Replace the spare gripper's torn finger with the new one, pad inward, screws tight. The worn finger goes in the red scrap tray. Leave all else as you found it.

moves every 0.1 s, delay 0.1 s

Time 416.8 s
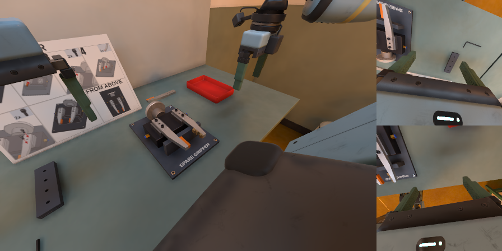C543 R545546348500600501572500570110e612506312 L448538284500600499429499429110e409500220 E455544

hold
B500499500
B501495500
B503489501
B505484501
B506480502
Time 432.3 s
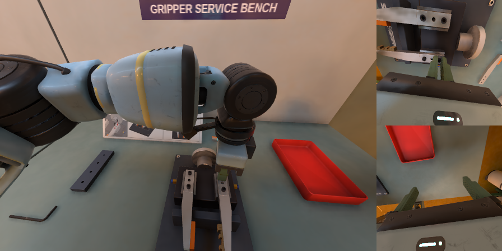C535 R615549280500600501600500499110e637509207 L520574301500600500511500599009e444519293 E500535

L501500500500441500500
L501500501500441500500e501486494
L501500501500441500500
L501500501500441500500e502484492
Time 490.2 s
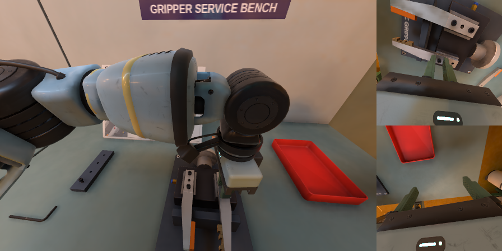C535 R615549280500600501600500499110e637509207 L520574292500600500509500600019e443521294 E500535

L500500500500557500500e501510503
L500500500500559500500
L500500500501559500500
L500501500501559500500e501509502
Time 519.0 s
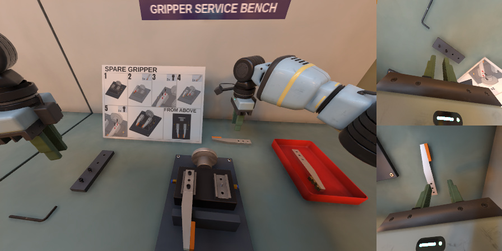C535 R549578361500600500508500600040e584534293 L422561307500600500472500596019e368529258 E500535

R494503482500502501500
R495503486500502500500
R496502492
hold
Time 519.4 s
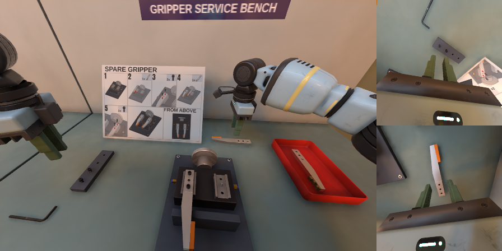C535 R546579354500600501511499599040e590535292 L422561307500600500472500596019e367529258 E500535

R500500500
hold
R500502500
R500510500
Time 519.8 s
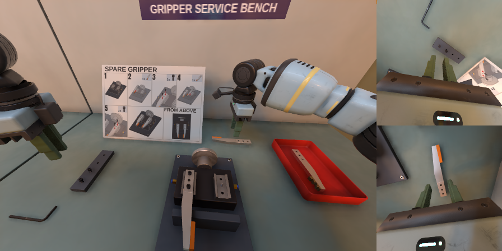C535 R546579353500600500511500599040e590535291 L422561307500600500472500596019e367529258 E500535

R501519500499500500500
R501524500
R501523501e502509500
R500520500e502507500
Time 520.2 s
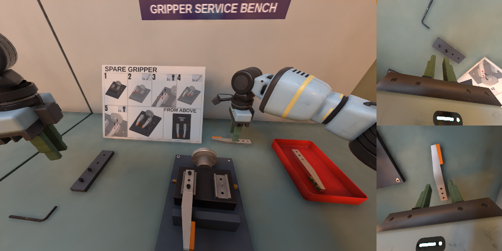C535 R546586353500600499511501599040e591539292 L422561307500600500472500596019e367529258 E500535

R500515500e501504500
R500508500e500502500
R500502500e500500500
Re501503500
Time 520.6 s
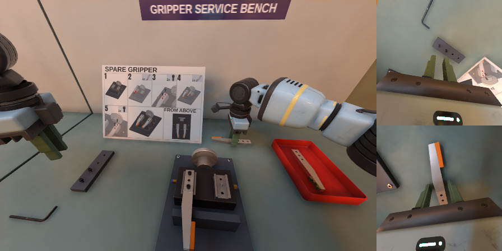C535 R546593354500600500511500599040e591541292 L422561307500600500472500596019e367529258 E500535

hold
hold
hold
hold
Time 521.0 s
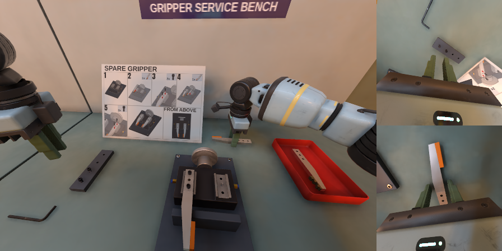C535 R546592353500600500511500599040e592541292 L422560307500600500472500596019e368529258 E500535

R500501500500500500460
hold
R500500500
hold
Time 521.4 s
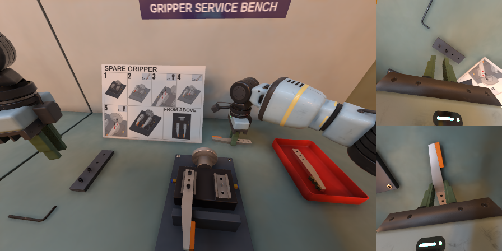C535 R546593353500600500511500599022e592541292 L422560307500600500472500596019e368529258 E500535

hold
hold
R500483500
R500466500
R500454500e496476499
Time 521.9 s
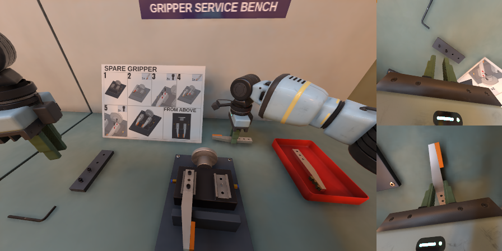C535 R546588353500600500511500599021e591540291 L422560307500600500472500596019e367529258 E500535

R499450499e492473499
R497448495500497500500e493472497
R495453486500492500500
R490467471500483499500
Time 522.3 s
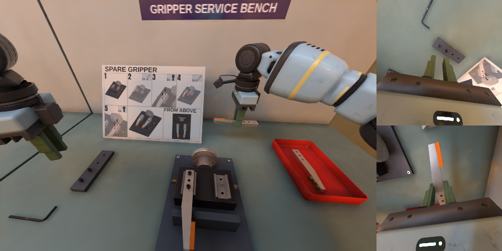C535 R545567352500600500507500600021e589529291 L422561307500600499472500596019e368529258 E500535

R485481459500476499500
R482493453499472500500e518490490
R481498451498471500500e516490490
R481501450498470500500e512495493
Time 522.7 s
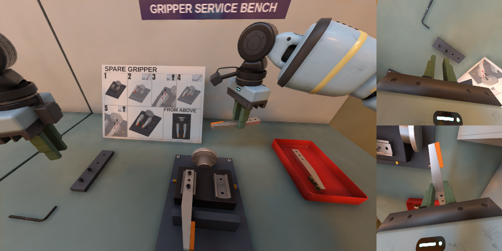C535 R538559334500600501471499596021e595524287 L422561307500600500472500596019e367529258 E500535

R480502450499470500500e509498495
R480501450499470500500
R481500449498470500500
R481501450498470500500
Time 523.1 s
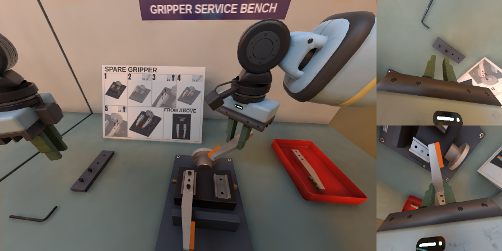C535 R529559313501600501432500573021e598522285 L422561307500600500472500596019e367529258 E500535

R480502451499470500500e493499503
R481507452499468500500e492500504
R483512457499468501500e489505506
R489520473498473501500e493513507
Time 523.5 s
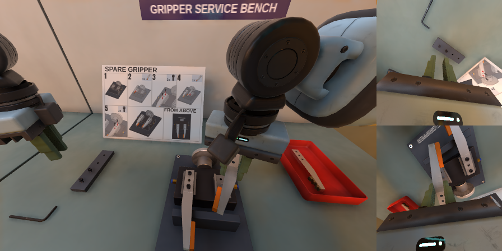C535 R521561292501600501406500534021e596522286 L422561307500600500472500596019e368529258 E500535

R495524489498480500500e498516506
R499517497499489500500
hold
R499500500
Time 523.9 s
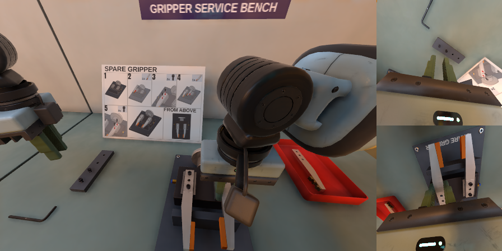C535 R519568287500600500401500510021e594527288 L422561307500600500472500596019e367529258 E500535

hold
hold
hold
R501505500
R501509499
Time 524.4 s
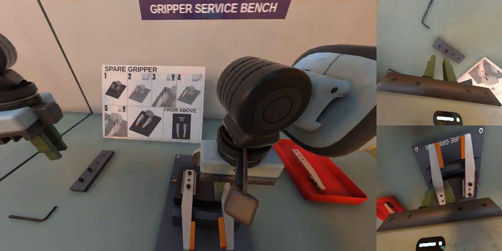C535 R519568287500600500401500511021e594527288 L422561307500600500472500596019e368529258 E500535

R500511499
R500511499500499500500
R500510499
R500508500
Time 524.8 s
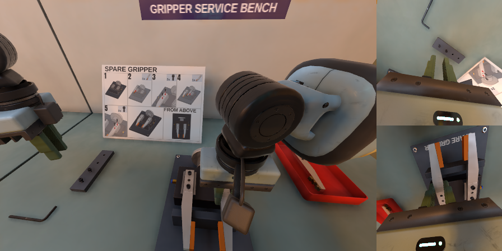C535 R519573286500600500401500510021e595530289 L422561307500600500472500596019e368529258 E500535

R500505500
hold
hold
hold
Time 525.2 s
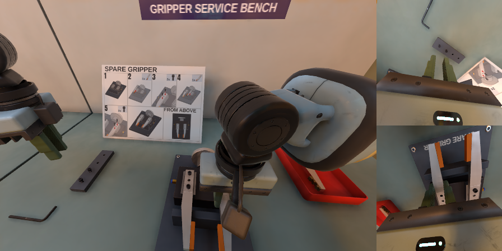C535 R519575287500600500400500510021e595531289 L422561307500600500472500596019e368529258 E500535

R500502500
R500504500
hold
R500503499
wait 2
R500503500499500500515 L500514500
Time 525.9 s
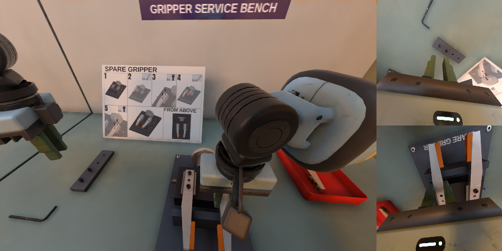C535 R519576287500600501400500510021e595532289 L422561307500600500472500596019e368529258 E500535

R500500500 L500528500
R500486500 L500537500
R502469500500503500500e500479495 L500538501
R512462499500516500500 L500534500
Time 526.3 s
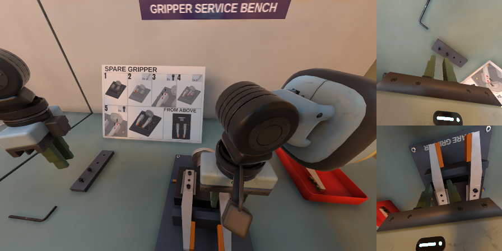C535 R519574287500600500401500510036e595531289 L422571307500600499472500596019e366533257 E500535

R526465499500532500500 L500526499
R536477499501544500500 L500514500
R542490499500551499500e539489472
R544497498500554500500
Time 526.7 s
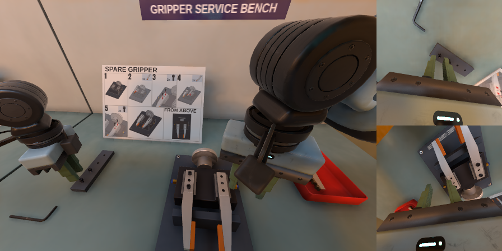C535 R529560286500600500414499550036e604522282 L422582307500600500472500596019e365538257 E500535

R543498498500554500500 L500500500
R543498499500554500500
R543498499500554499500e532502466
R543498498500555499500e530501463
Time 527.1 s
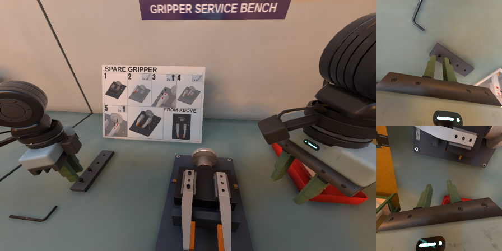C535 R548559285499600500478500597036e621522268 L422582307500600500472500596019e365538257 E500535

R542499498500554499500
R543499499501554500500
R543498499501554500500
R543498499500554499500
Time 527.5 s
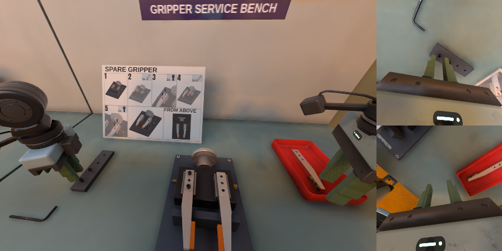C535 R567558285499600500557500582036e634525252 L422582307500600500472500596019e365538257 E500535

R542498499500553499500e515511469
R537499499500547499500e512511473 L500500500e499496500
R530499499500539500500
R517499500500522500500
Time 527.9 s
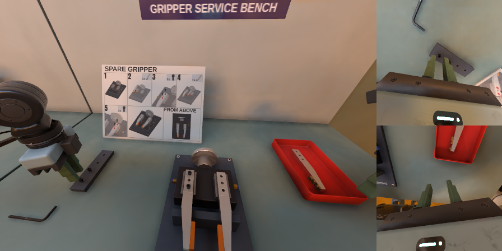C535 R585557284500600500598500519036e641530238 L422582307500600500472500596019e365537257 E500535

R506500500500507499500
hold
hold
hold
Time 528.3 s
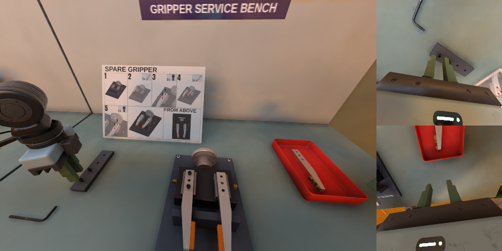C535 R590557284500600500600500498036e642532235 L422582307500600500472500596019e365537256 E500535

hold
L500507500
L500514501
L500516501
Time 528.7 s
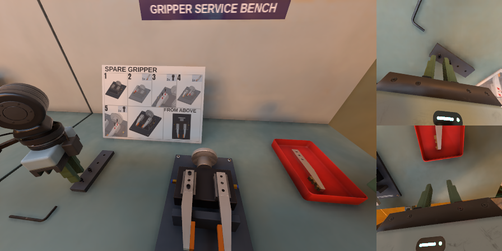C535 R590557284500600500600500499036e642532235 L422584307500600500472500596019e365537257 E500535

L500514500
L500509500
hold
hold
